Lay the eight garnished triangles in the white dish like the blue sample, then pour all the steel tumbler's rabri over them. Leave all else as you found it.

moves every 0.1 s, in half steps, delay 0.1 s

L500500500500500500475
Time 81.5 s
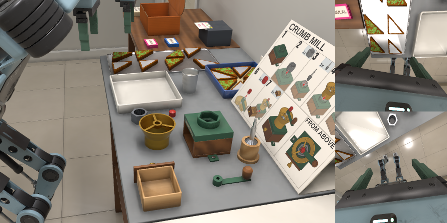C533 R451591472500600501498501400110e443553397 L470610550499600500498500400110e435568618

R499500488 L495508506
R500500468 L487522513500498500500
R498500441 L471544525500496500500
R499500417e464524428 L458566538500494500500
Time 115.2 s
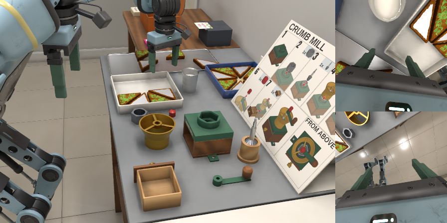C533 R449592415501600501498501400110e411573358 L500637527499600500426499433085e459579589

L526498610500438500500e467498561
L530498610502438500500
L534498608502436500500
L537498607500436500500
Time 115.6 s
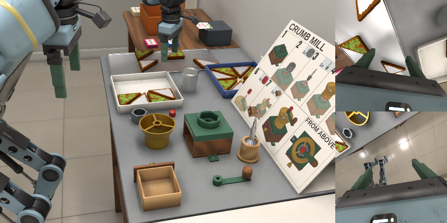C533 R449591415501600501498501400110e411573358 L506636551499600500465500406085e452579603

L537500601500440500500
L538498595500444500500e488500517
L534498578500452500500e491494509
L524498557500464500500e498498504
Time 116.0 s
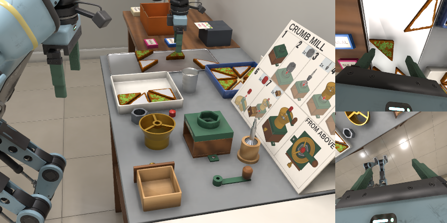C533 R449591415501600501498501400110e411573358 L515636572499600499509499400085e447580610

L514500536502478500500
L506498517
hold
hold
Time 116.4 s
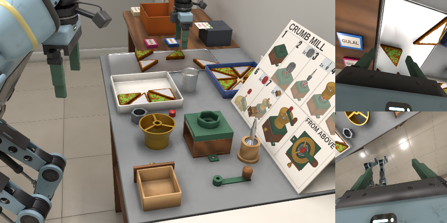C533 R449591415501600501498501400110e411573358 L517636579499600500522500403085e447580610

hold
L500518498
L500538500498502500500
L500548500
L502542500500500500495
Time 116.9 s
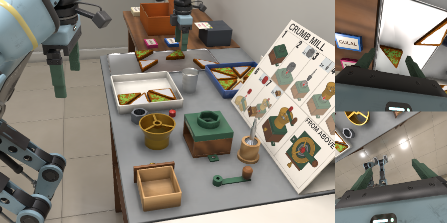C533 R449591414501600501498501400110e411573358 L517640578499600500521500402085e447582611

L500532500
L500520500500500500495
L500508500500500500495
hold
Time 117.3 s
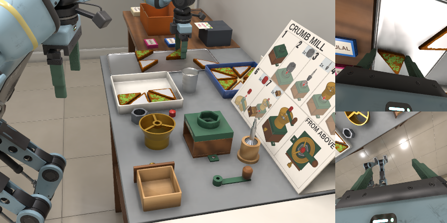C533 R449591414501600501498501400110e411573358 L517647578499600499521500402079e447585611

L500500500500500500495
hold
L500500500500500500495
hold
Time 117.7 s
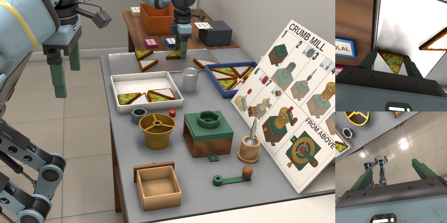C533 R449591414501600501498501400110e411573358 L517647578499600500521500402073e447585611

L500500500500500500495
hold
L500500500500500500495
hold
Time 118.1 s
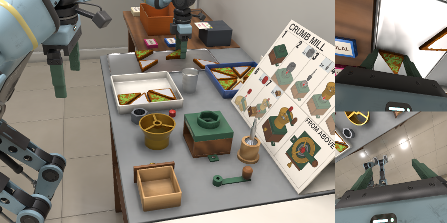C533 R449591415501600501498501400110e411573358 L517647579499600500521500402069e447585611

L500500500500500500495
hold
L500498500500500500495
L500490500500500500505
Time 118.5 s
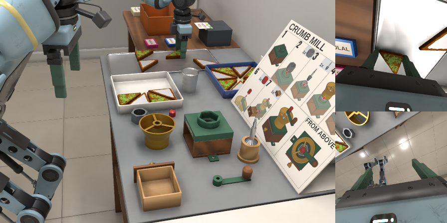C533 R449591415501600501498501400110e411573358 L517647579499600500521500402065e447585611

L500478500
L500462500
L498450496500500500508
L496448481e497470494
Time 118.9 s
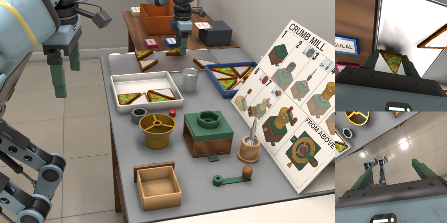C533 R449591415501600501498501400110e411573358 L517644579499600500521500402063e447584611

L492452463
L485464438
L481480417
L477492403500498500500
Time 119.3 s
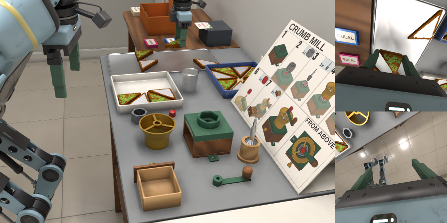C533 R449591415501600501498501400110e411573358 L515633571499600500521500402063e448578608

L475498395e522488462
L476500393e525484454
L476500393
L476500393500498500500
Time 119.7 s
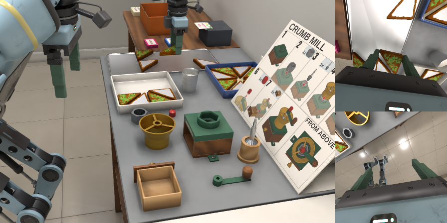C533 R449591415501600501498501400110e411573358 L510631549499600500522500403064e453576600

L475502395
L477504401e523490440
L480510411
L484510430498498500500
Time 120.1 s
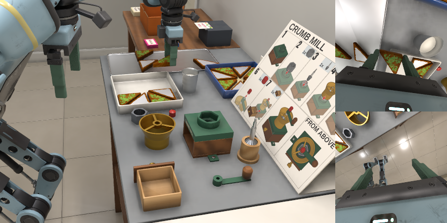C533 R449591414500600501498501400110e411573358 L505632526499600500523501403064e458574588

L489510453
L495506475
hold
hold
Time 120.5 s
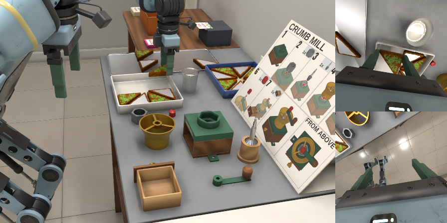C533 R449591415501600501498501400110e411573358 L502634515499600500524500403064e461575580

hold
L502520500
L504542500502500500500
L502552500
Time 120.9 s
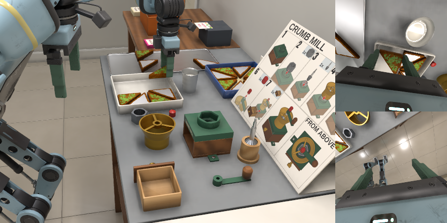C533 R449591415501600501498501400110e411573358 L502637515499600500524500403064e461576580

L502548500
L500536500e502512500
L500522500
L500510500
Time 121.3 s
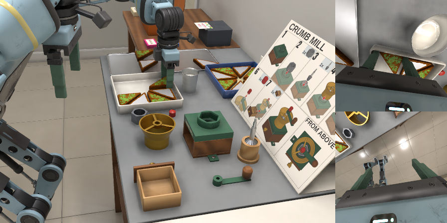C533 R449591415500600501498501400110e411573358 L503646515499600500524501403064e462580580

hold
hold
L500500500500500500512
hold
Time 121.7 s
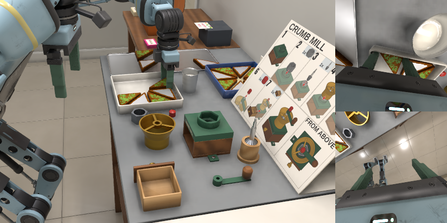C533 R449591414501600501498501400110e411573358 L503647515499600500524500403064e462581580

hold
hold
L500492502
L500476502
L500460502
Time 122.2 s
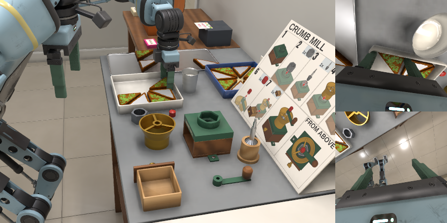C533 R449591414501600501498501400110e411573358 L503646515499600500524500403075e462581580

L500452500
L493462507500500500510
L484482520
L472494539
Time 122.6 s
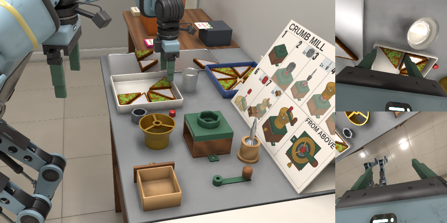C533 R449591414501600501498501400110e411573358 L502638515499600500524500403078e461577581

L457498558500502500500e473488565
L446496572
L439496580500502500500
L439496580
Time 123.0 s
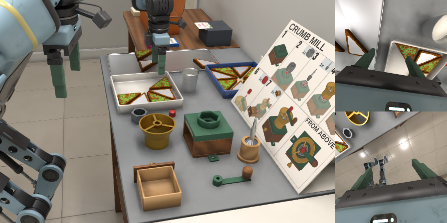C533 R449591414501600501498501400110e411573358 L494636527500600500523500403085e456575594

L444496574500502502500
L453496561e455498557
L465498546
L477498528
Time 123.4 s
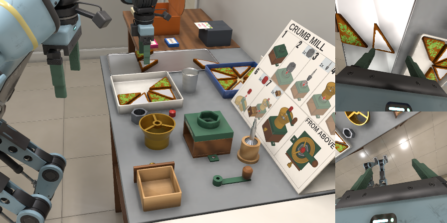C533 R449591415501600501498501400110e411573358 L482636543500600499522500402085e445575611

L491500513
L500500502502502500500
hold
L500500500500500500500
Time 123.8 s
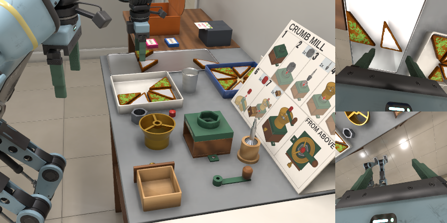C533 R449591415501600501498501400110e411573358 L479635547499600500521500402085e442576614

L500510500
L500528500
L500542500
L500546500500502500500
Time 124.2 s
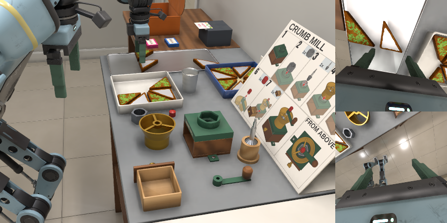C533 R449591415501600501498501400110e411573358 L479638546499600500522500402085e442577614

L500538500500502500495
L500526500
L500514500500500500495
L500504500500500500495
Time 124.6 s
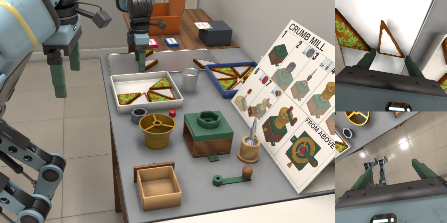C533 R449591415501600501498501400110e411573358 L479646546499600500521500402080e443581615

L500500500500500500495
L500500500500500500495
hold
L500500500500500500495
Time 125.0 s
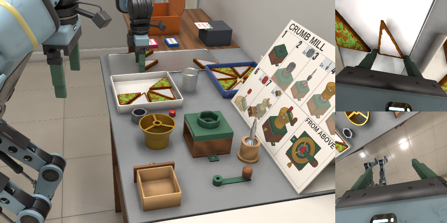C533 R449591415501600501498501400110e411573358 L479647546499600500521500402074e443581614

hold
L500500500500500500495
hold
L500500500500500500495
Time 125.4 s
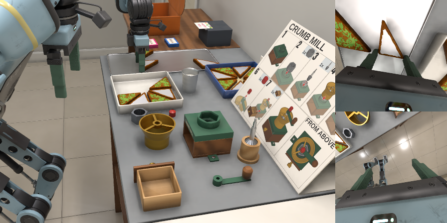C533 R449591415501600501498501400110e411573358 L479647546499600500521500402070e443581614

hold
L500500500500500500495
hold
L500494500500500500495
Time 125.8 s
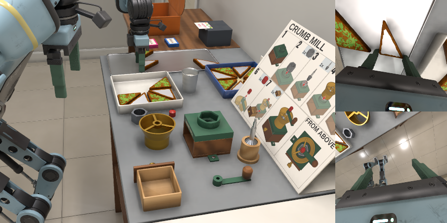C533 R449591415501600501498501400110e411573358 L479647546499600500521500402066e443581614

L500484500500500500505
L500470500
L500456500e494476499
L501448490500498500508e501470488
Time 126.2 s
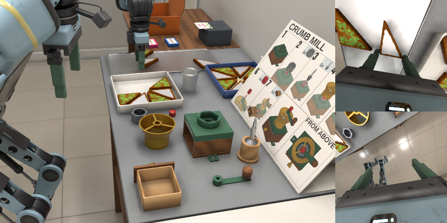C533 R449591415501600501498501400110e411573358 L479643546499600500521500402063e443580615

L503446470e513470475
L509456439500498500500e532470451
L512476407500496500500e551478423
L513494387500494500500e557482406
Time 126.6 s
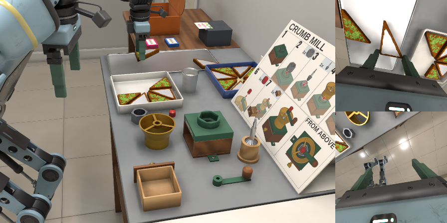C533 R449591415501600501498501400110e411573358 L480632540499600500522500402063e446573609

L513506381500494500500
L513510397
L508510424498498500500
L505506458
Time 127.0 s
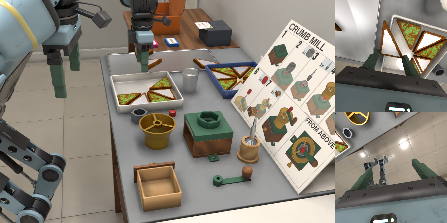C533 R449591414501600501498501400110e411573358 L482633516499600501525501403064e457571588

L502504484
hold
hold
hold
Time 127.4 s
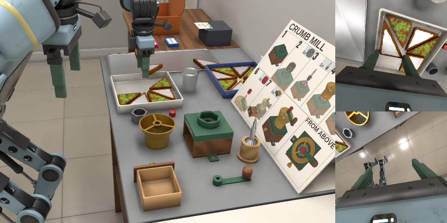C533 R449591415501600501498501400110e411573358 L483634510499600500526500403064e459572584

L500520500
L502540500e504512498
L502552502
L500548500
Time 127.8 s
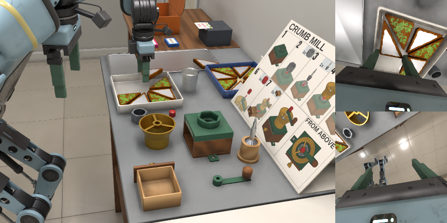C533 R449591415501600501498501400110e411573358 L483639510499600500526500403064e460574584

L500538500
L500522500
L500510500
hold
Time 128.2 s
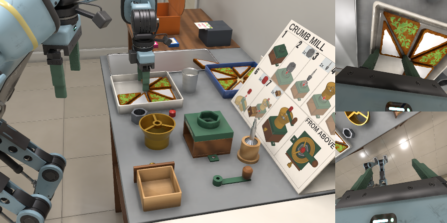C533 R449591415501600501498501400110e411573358 L483646510499600500526500403064e461578583

L500500500
hold
L500500500500500500512
hold
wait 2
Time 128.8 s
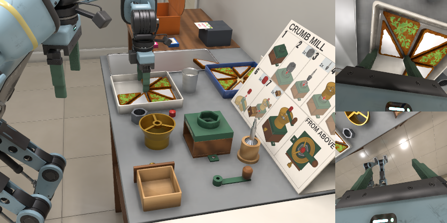C533 R449591414501600501498501400110e411573358 L483646510499600500526500403075e461578583

L500498502
L500484502
L500466502
L500454502
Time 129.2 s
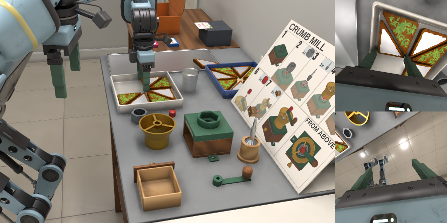C533 R449591414501600501498501400110e411573358 L483644510499600500526500403075e461577583

L500456504502500500510
L498470520
L495490542500502500500e484492538
L490498571e473498565
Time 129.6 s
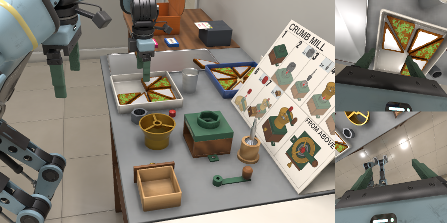C533 R449591414501600501498501400110e411573358 L483637513499600500526501403085e459573585

L487498595500502500500e461500584
L486498611500502500500e449508595
L485498619500504500500e439512598
L484498623e431514593
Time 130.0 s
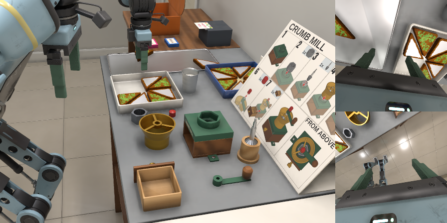C533 R449591415501600501498501400110e411573358 L480636534499600500524500403085e451574602

L487496621500502500500e424514588
L485498613500502500500
L487498601502502500500
L491498580502502500500
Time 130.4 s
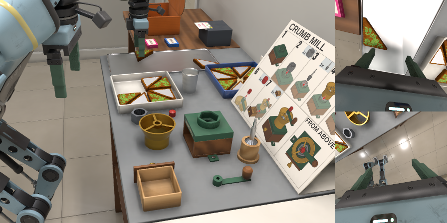C533 R449591415501600501498501400110e411574358 L477636560499600499522499402085e435578622

L494498556
L497498528
L499500508
hold
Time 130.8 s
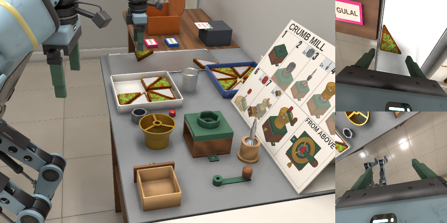C533 R449591415501600501498501400110e411573358 L476635570499600500521500402085e426581629

hold
L500518500
L500536500
L500546500
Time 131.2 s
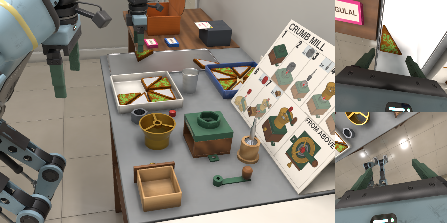C533 R449591414501600501498501400110e411573358 L476638570499600500521500402085e426581629

L500544500500500500495e504510498
L500532500e502506500
L500518500e502502498
L500508500500500500495
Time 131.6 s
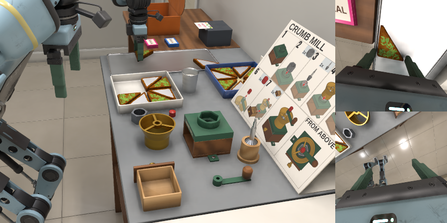C533 R449591415501600501498501400110e411573358 L476646570499600500521500402080e427584629

hold
L500500500500500500495
hold
L500500500500500500495
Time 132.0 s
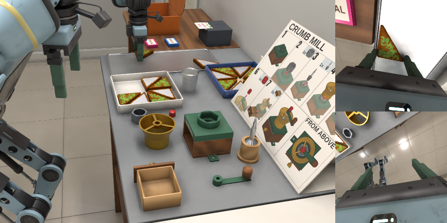C533 R449591415501600501498501400110e411573358 L476647570499600500521500402074e427584629

hold
L500500500500500500495
hold
L500500500500500500495
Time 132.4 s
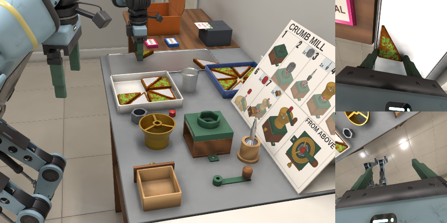C533 R449591415501600501498501400110e411573358 L476647570499600500521500402069e427584629

hold
L500500500500500500495
hold
L500500500500500500495
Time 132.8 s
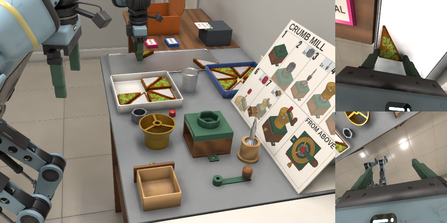C533 R449591415501600501498501400110e411573358 L476647570499600500521500402066e427584629

L500490500500500500505
L500478500
L500462500
L498450496500502500500
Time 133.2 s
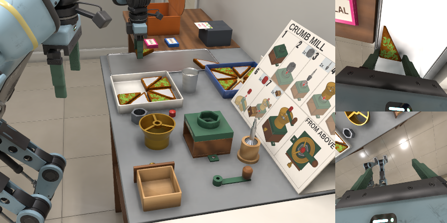C533 R449591415501600501498501400110e411573358 L476643570499600500521500402063e427583629

L498446482500514500500
L496452461500532500508
L493468437500554500500e538474466
L491482415500570500500e551476455
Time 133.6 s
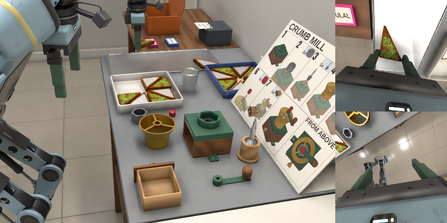C533 R449591415501600501498501400110e411573358 L475633564500600500505500400063e428580627

L489494400500582500500e560480444
L488500392500588500500e566484435
L488502390500590500500e567488425
L488500392500590502500e563492420
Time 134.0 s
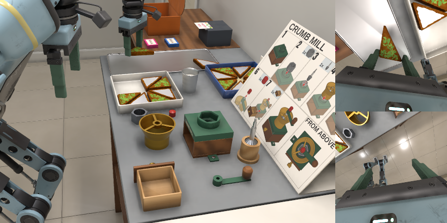C533 R449591415501600501498501400110e411573358 L473632542500600500446500416063e441575615

L487504396500586502500e557496422
L490508406498576500500e549504425
L492512427498560500500e535504441
L493510451500542500500
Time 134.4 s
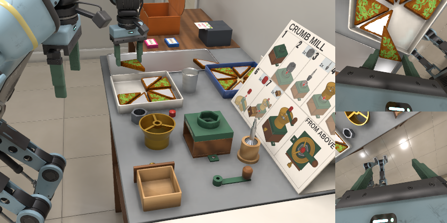C533 R449591414501600501498501400110e411573358 L471632523499600500410499457063e453574598

L497504475500522500500
hold
hold
hold
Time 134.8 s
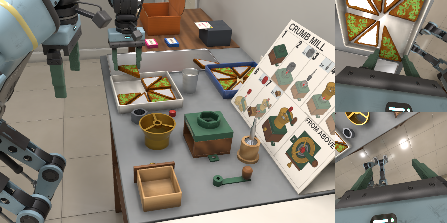C533 R449591415501600501498501400110e411573358 L470634516499600500403499476063e457574592

L500520500
L500542500500498500500
L500550502
L500548502
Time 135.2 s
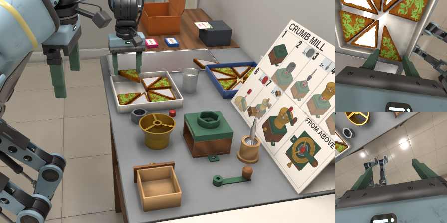C533 R449591414501600501498501400110e411573358 L470639516499600500403499475063e457577592

L500536500
L500522500
L502508500
L500502500
